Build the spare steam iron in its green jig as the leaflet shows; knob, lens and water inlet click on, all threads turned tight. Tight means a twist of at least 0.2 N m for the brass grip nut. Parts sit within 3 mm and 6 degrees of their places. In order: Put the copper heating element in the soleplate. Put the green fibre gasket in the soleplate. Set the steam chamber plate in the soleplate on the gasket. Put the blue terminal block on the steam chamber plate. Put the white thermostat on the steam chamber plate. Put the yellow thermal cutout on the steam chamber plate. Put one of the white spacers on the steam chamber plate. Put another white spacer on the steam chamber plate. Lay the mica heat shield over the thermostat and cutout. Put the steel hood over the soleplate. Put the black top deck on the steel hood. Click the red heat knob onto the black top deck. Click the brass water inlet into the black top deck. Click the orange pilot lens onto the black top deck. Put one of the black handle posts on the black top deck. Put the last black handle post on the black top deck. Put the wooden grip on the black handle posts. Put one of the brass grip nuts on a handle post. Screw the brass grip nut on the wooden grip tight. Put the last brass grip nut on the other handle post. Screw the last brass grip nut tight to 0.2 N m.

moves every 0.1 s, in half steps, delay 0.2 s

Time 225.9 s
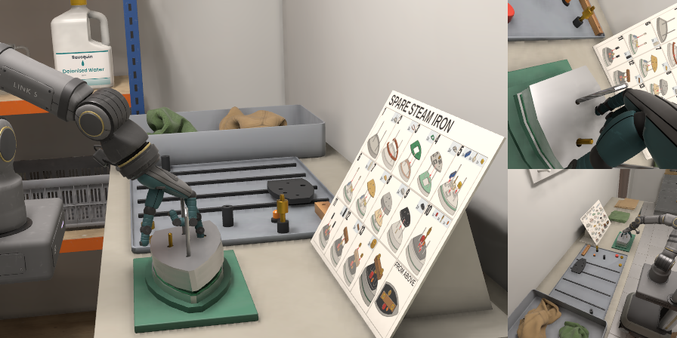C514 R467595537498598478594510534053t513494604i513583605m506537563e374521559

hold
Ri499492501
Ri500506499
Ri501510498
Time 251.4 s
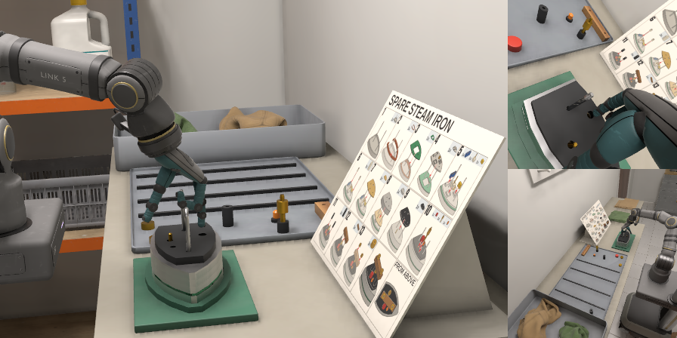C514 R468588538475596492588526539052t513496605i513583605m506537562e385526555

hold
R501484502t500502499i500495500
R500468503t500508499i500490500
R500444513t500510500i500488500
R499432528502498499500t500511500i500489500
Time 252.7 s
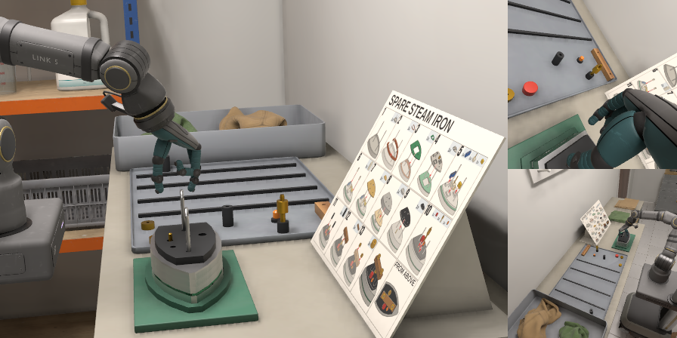C514 R466583561489599495584512553028t513511605i513566606m505537562e376520560

R494568602506488488500t500499500m500500501e502506493
R495560588507488489500
R496548567505490491500
R496534549505492493500
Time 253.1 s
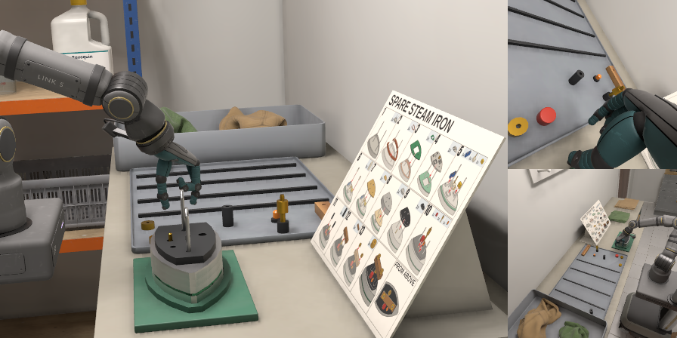C514 R465594579496600498580505559026t513512604i513566605m505537563e374520560

R498520530
hold
R501504504
hold
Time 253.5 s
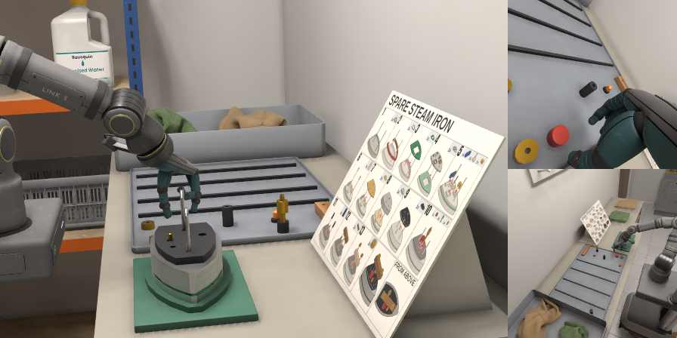C514 R465600587499600500578500563027t513512604i513566605m505537563e376521558

hold
hold
R500508503
R498518507
R496532514
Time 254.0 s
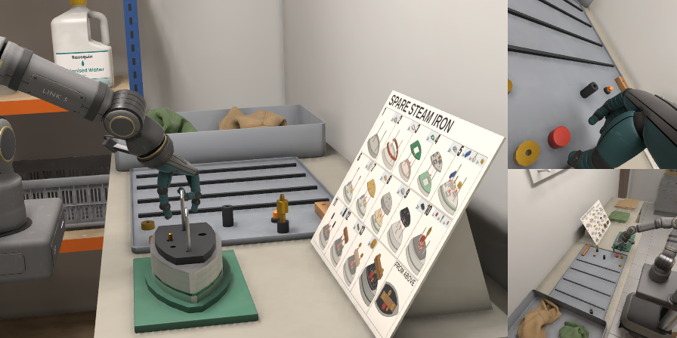C514 R465600587499600500578500563027t513512604i513566605m505537563e376522558

R495544517
R495548517
R497546512
R498536507
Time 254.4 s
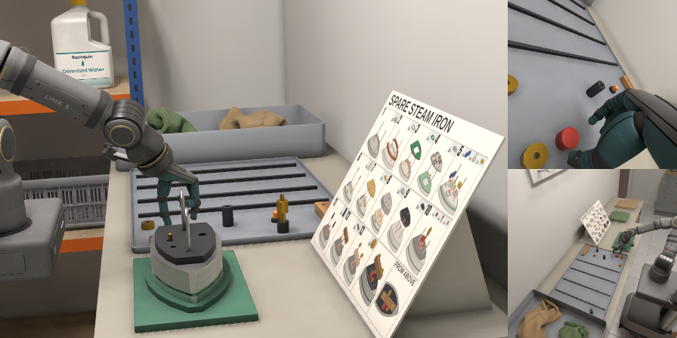C514 R464605589499600500578500563027t513512604i513566605m505537563e377522558

R498524504
R498514501
hold
hold
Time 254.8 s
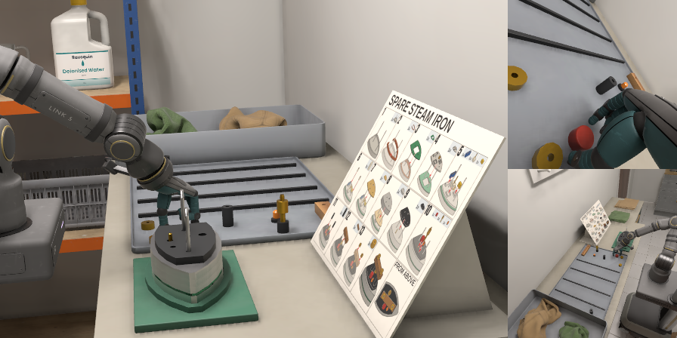C514 R464611590499600500578500563027t513512604i513566605m505537563e380523557

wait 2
Rt500505500i500495500
hold
Rt500505500i500495500
Rt500504500i500495500
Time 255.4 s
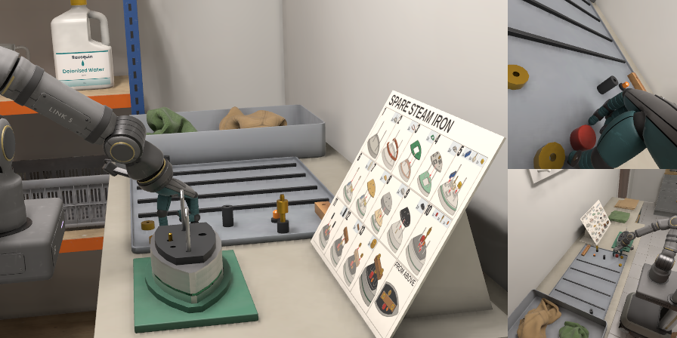C514 R464611590499600500578500563023t513514604i513564605m505537563e380523557

Rt500504500i500495500
Rt500504500i500495500
Rt500504500i500495500
Rt499500500i500498500
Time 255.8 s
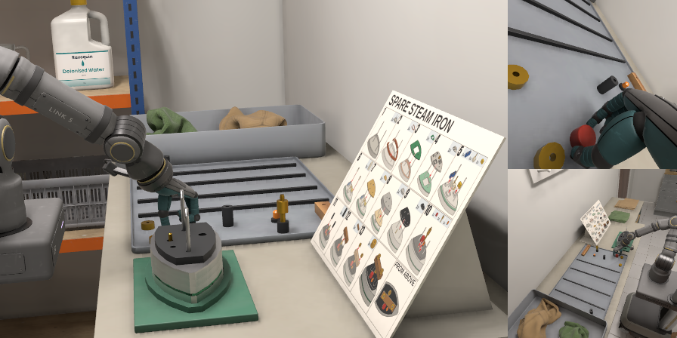C514 R464611590499600500578500563016t513519604i513558606m505537563e380523557

Rt500507498i501491497m500500498
Rt501515496i502484495m500500497
Rt502521494i503481493
Rm500500497
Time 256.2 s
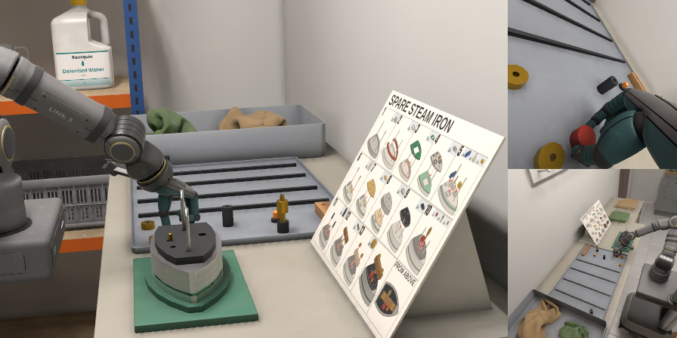C514 R464611590499600500578500563014t513520604i513556605m505537562e380523557

Ri503481494
Rt502520494m500500497
hold
hold
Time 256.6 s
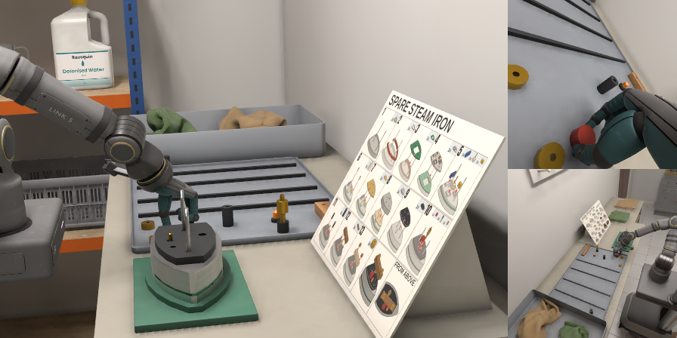C514 R464611590499600500578500563012t513521604i514555605m505537559e380523557

R502490496500504500500t503520494i502481493m500500498
R503478490500508500500
R502458473499512498500
R504440453499516498500m500500498
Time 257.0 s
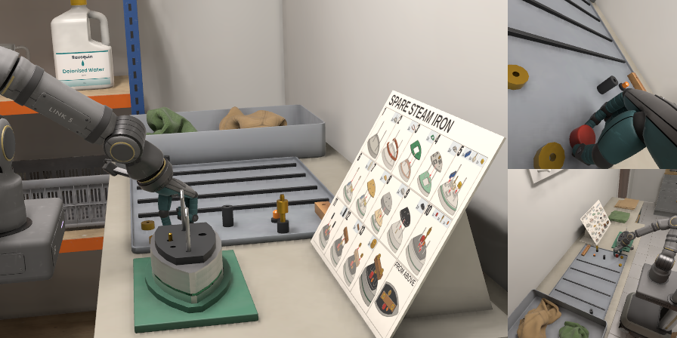C514 R464611590499600500578500562012t513521604i514555605m505537556e380523557

R504420431500518500500
R504406415500520500500
R504396408500520500500m500501499
R504394405500522500500
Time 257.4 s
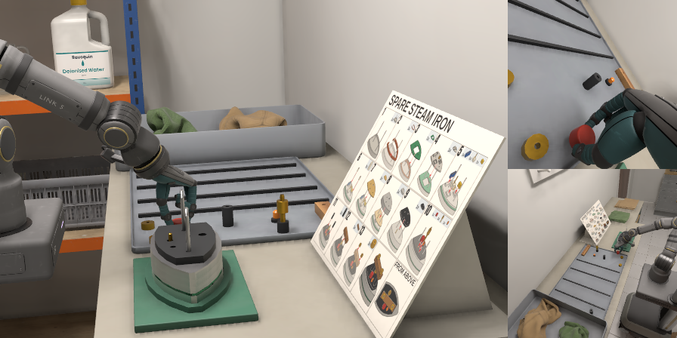C514 R464601582500600500583500555012t513521604i515555605m505537554e373520560

R505394402500522500500
R505396399500522500500
R506400394500524500500
R506406391500526500500
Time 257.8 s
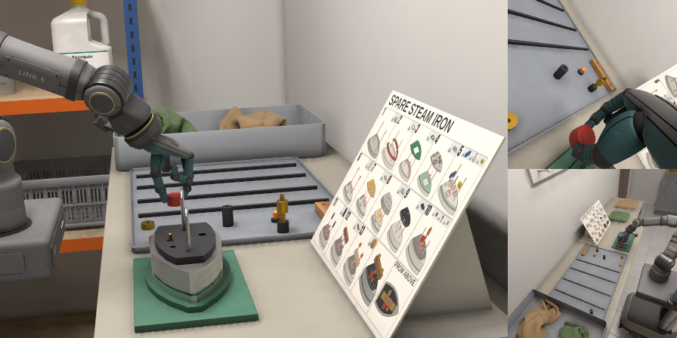C514 R465584567500600500589500545013t513521604i515555605m505538553e367519562

R506426391500534500500t504520494
R506452394500538500500
R505500402500538500500
R504544415499530498500
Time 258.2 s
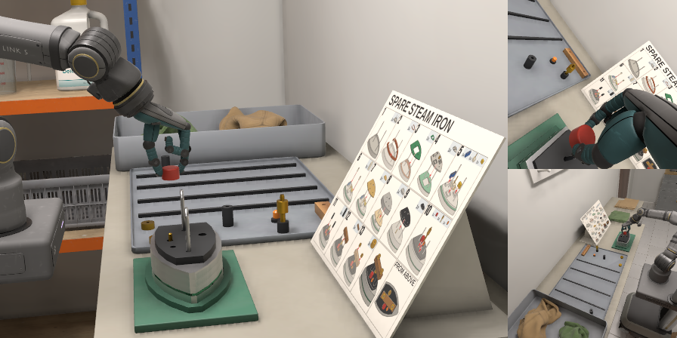C514 R465570550500600500595500531013t514521604i515555605m505538553e367518563

R504576441
R503588465497510500500
R502578486
R501562494
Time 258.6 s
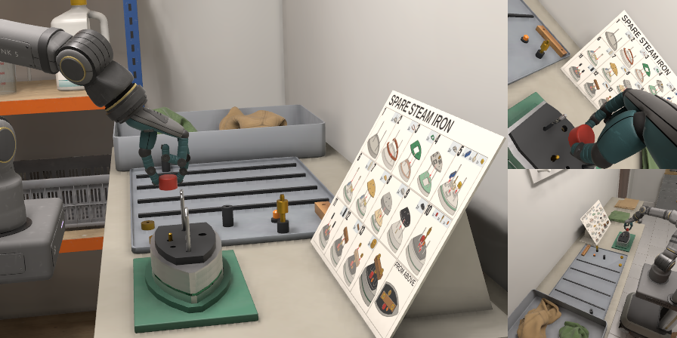C514 R466576537501600500599499516013t515521604i515555605m505538553e369520560

R500538500500500500500
hold
hold
hold
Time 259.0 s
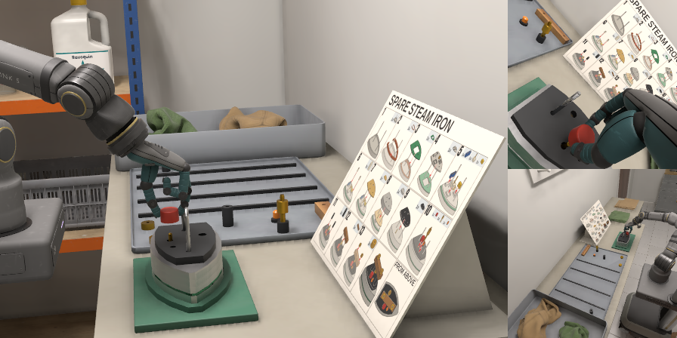C514 R466585536501600500599499514013t515521604i515555605m505538553e370521559

hold
R502506499497500500500
R502512499495500497500
R502516499493500498500
R500516500493500498500
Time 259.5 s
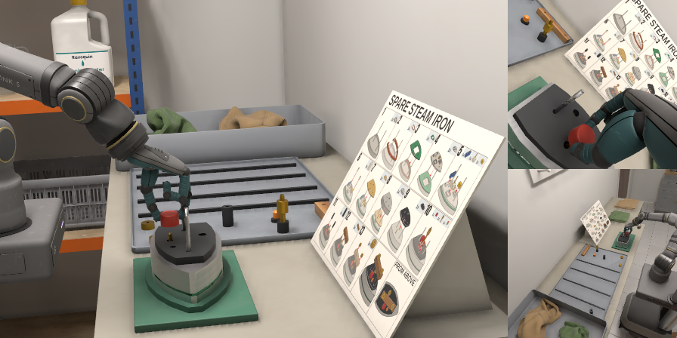C514 R466587536501600499599499515013t515521604i515555605m505538553e370521558

R500514500
R500514500
R502514499499500498500
R503514500
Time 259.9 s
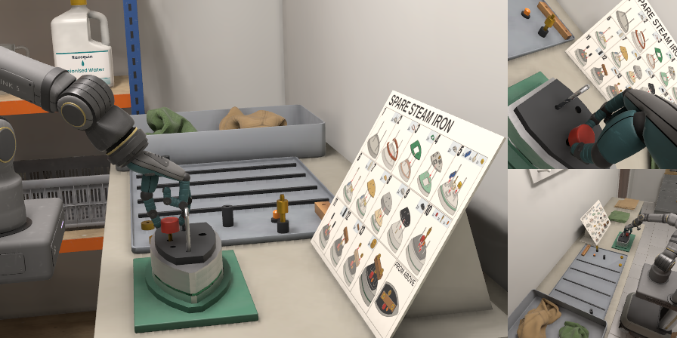C514 R466589536502600496599499515013t515521604i515555605m505538553e369521558

R501514502
R501514502
hold
hold
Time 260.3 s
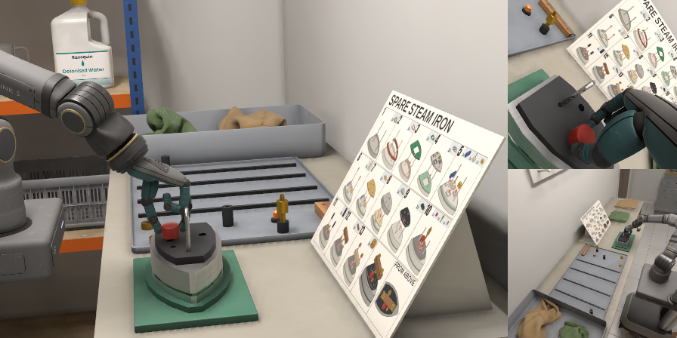C514 R466591536503600496599498515013t515521604i515555605m505538553e369522558

hold
Rt502525491i502477490
Rt504538481i505465480
R502502499t505542476i506461474
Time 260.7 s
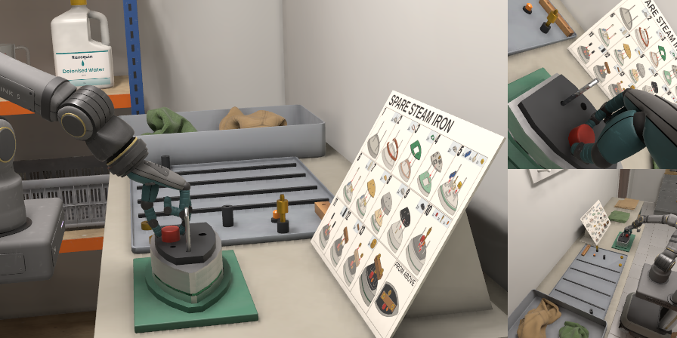C514 R466592536503600496599498515013t515521604i515555605m505538553e370522558

R502504499t506543475i506460473
R502506499
R503508500
R503512500
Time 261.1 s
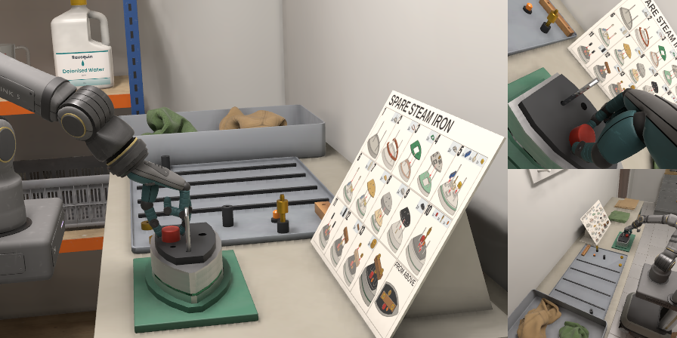C514 R466592536503600496599498515011t515523604i513555605m505538553e370522558

R503514500
R501514502t502540477
R501516502
R501520502
